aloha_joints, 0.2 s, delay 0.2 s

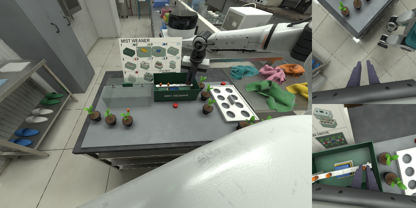R joints 107 56 -123 84 -88 69 -113, 539 -422 98, 13 -12 -98, -65 -76 0, 12. L joints 105 81 -72 123 111 -115 -10, 310 361 291, 1 0 -100, -84 -54 -1, 20. Torso joints 366. Base. Head -23 52. Camera 139 -28 529, 57 -24 -78, -39 -92 0
[1.830, 1.409, -1.258, 2.145, 1.935, -2.014, -0.171, 0.15, 1.868, 0.975, -2.140, 1.463, -1.537, 1.203, -1.973, 0.10, 0.366, 0.000, 0.000, 0.000, -0.396, 0.899]

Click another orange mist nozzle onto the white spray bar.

[1.829, 1.401, -1.259, 2.140, 1.933, -2.015, -0.169, 0.15, 1.836, 0.966, -2.144, 1.448, -1.539, 1.175, -1.975, 0.00, 0.366, 0.000, 0.000, 0.000, -0.394, 0.899]
